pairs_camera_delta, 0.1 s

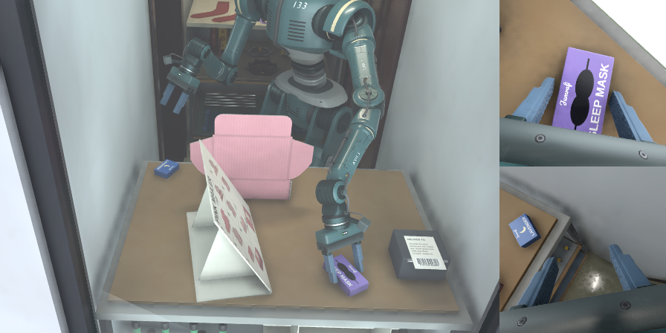R -266 -205 1710, -47 87 15, -65 -45 60, 67. L 242 264 1276, 20 97 14, -87 25 -42, 72. Base. Camera 1769, 4 -82 -57

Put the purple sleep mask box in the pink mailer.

L: position x=+0 y=+1 z=+1 grip=-3 | base forward=+0 left=+0 turn_left=+0.0
